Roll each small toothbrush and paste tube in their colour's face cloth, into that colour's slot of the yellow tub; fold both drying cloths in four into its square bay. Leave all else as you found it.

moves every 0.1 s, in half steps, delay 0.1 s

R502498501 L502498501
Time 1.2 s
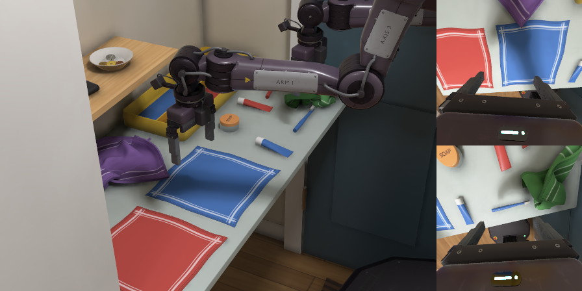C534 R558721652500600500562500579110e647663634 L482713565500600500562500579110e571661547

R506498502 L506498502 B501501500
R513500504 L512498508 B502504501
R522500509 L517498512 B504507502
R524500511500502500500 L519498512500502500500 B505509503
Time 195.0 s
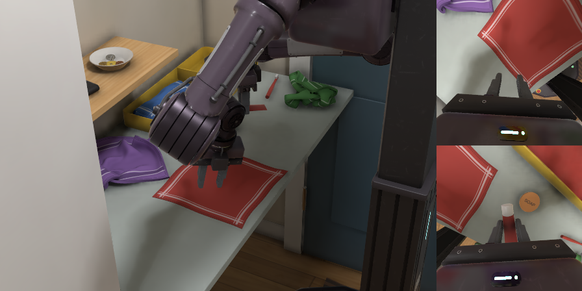C534 R513729632500600500476500597027e594663598 L491729551479596517595516527033e486633464

R491500441500474500500 L505508464520474508500
R491502441497474501500 L506508466520474508500e504482480
R491502441497474501500 L506506466522474511500
R491500441500476500500 L504506466522474511500
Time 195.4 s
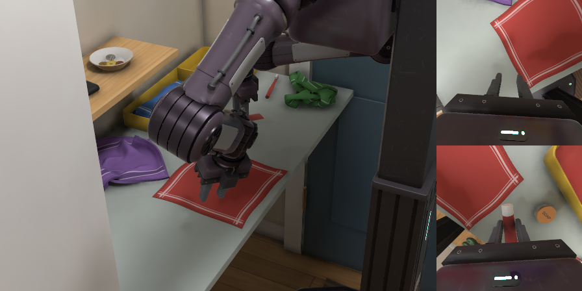C534 R510730619500600499457500590027e596663599 L492731543469592526587516547033e487629458

R491500441500476500500 L507508464520474508500
R491502441499474502500 L507506464520472508500
R490504443499474502500 L507506464520472510500
R490508443500474500500 L507506464520474510500
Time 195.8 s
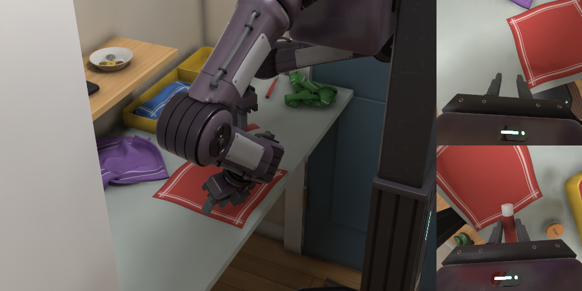C534 R508730605499600500440500580027e596663601 L493733534457585532574512566033e492631456

R490514443500474500500e479504494 L507506464520474510500
R490518445500474500500e479502487 L507506464520474510500
R490522443500474500500e481502488 L506504466519476508500
R489524446499474502500e482502490 L505504470517478507500
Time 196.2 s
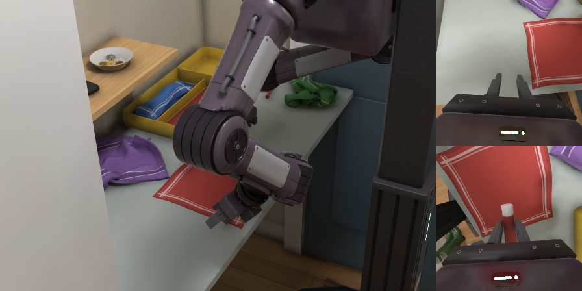C534 R505734592500600500425500566027e591664600 L494734526445576535559506581033e498635455

R490526445497476501500e481500486 L505504478513484506500
R491530447498478499500e478498483 L505502485509488505500
R495538463500482500500e479498481 L504500493
R496542478499488502500
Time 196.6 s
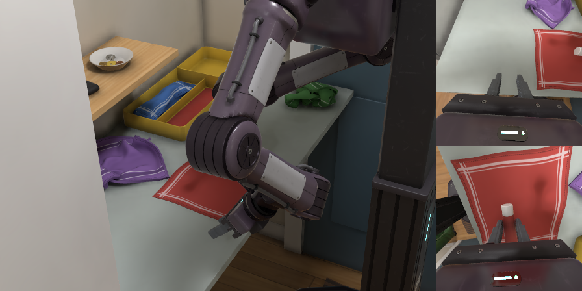C534 R503741581500600500414500552027e587664596 L495735522439571535549500587033e501637456

R499538489
R503528499
R503514503
R502504501
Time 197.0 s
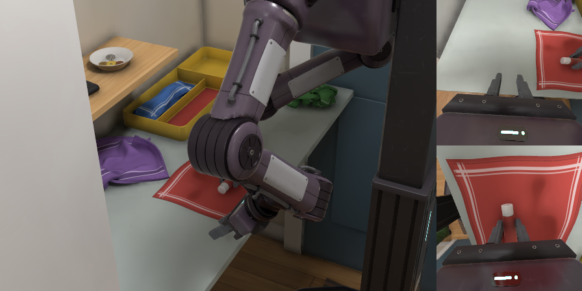C534 R502748579500600500413500549027e585663594 L494735522438571534549500587033e501637456

hold
R502498501
hold
hold
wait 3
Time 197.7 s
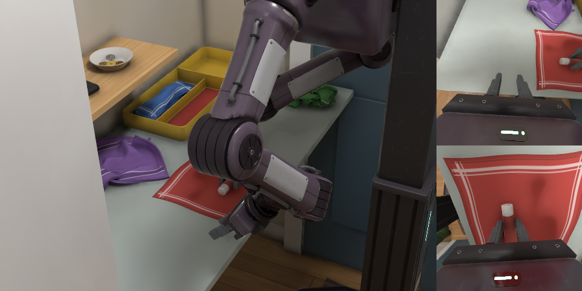C534 R502749579500600499413500549027e585663594 L495735522438571534549500587033e501637456

R503498503
hold
R504500501
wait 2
R502498501500500500513
